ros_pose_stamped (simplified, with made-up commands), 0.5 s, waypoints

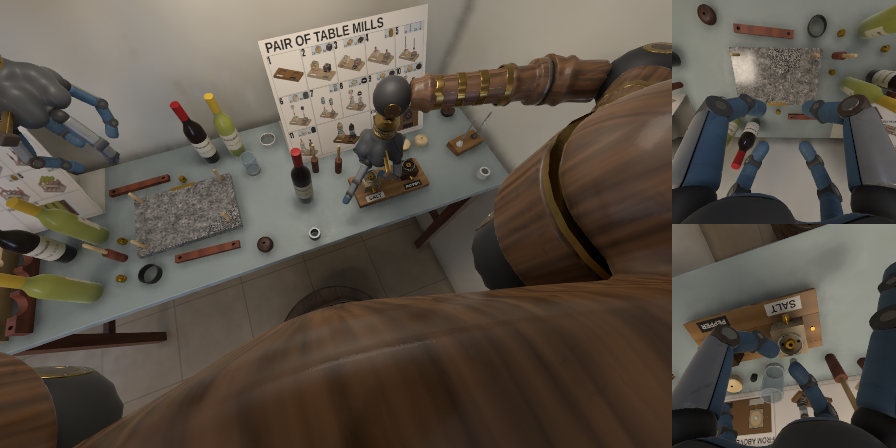R 483 -293 952, 2 -3 -100, 86 51 0, 26, tips 0 -22 163, 146 0 158, 0 23 163, -146 0 157. L 603 352 1188, 0 -1 -100, -72 70 -1, 76, tips 0 48 179, 48 0 179, 0 -48 179, -48 0 179. Base. Camera 91 -19 1620, 36 -13 -92, -34 -94 0
right_pose: {position: {x: 0.4830, y: -0.2928, z: 0.9520}, orientation: {x: 0.496, y: 0.868, z: -0.007, w: 0.016}}
right_gripper: {position: 0.0256}
right_thumb: {thumb_x: 0.0000, thumb_y: -0.0224, thumb_z: 0.1632}
right_index: {index_x: 0.1459, index_y: 0.0004, index_z: 0.1577}
right_middle: {middle_x: 0.0003, middle_y: 0.0227, middle_z: 0.1631}
right_ring: {ring_x: -0.1462, ring_y: -0.0002, ring_z: 0.1573}
left_pose: {position: {x: 0.6031, y: 0.3520, z: 1.1879}, orientation: {x: -0.388, y: 0.922, z: -0.003, w: 0.001}}
left_gripper: {position: 0.0764}
left_thumb: {thumb_x: 0.0000, thumb_y: 0.0481, thumb_z: 0.1789}
left_index: {index_x: 0.0475, index_y: 0.0004, index_z: 0.1785}
left_middle: {middle_x: -0.0002, middle_y: -0.0479, middle_z: 0.1787}
left_ring: {ring_x: -0.0480, ring_y: -0.0001, ring_z: 0.1789}
base: {forward: 0.0000, left: 0.0000, turn_left: 0.000}

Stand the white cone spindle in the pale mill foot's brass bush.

right_pose: {position: {x: 0.4822, y: -0.3140, z: 0.9684}, orientation: {x: 0.496, y: 0.868, z: -0.003, w: 0.004}}
right_gripper: {position: 0.0259}
right_thumb: {thumb_x: 0.0000, thumb_y: -0.0225, thumb_z: 0.1632}
right_index: {index_x: 0.1456, index_y: 0.0004, index_z: 0.1579}
right_middle: {middle_x: 0.0003, middle_y: 0.0235, middle_z: 0.1632}
right_ring: {ring_x: -0.1466, ring_y: -0.0003, ring_z: 0.1573}
left_pose: {position: {x: 0.6029, y: 0.3511, z: 1.1884}, orientation: {x: -0.388, y: 0.922, z: -0.003, w: 0.002}}
left_gripper: {position: 0.0767}
left_index: {index_x: 0.0476, index_y: 0.0004, index_z: 0.1785}
left_middle: {middle_x: -0.0004, middle_y: -0.0480, middle_z: 0.1789}
left_ring: {ring_x: -0.0479, ring_y: -0.0003, ring_z: 0.1787}
base: {forward: 0.0000, left: 0.0002, turn_left: 0.000}
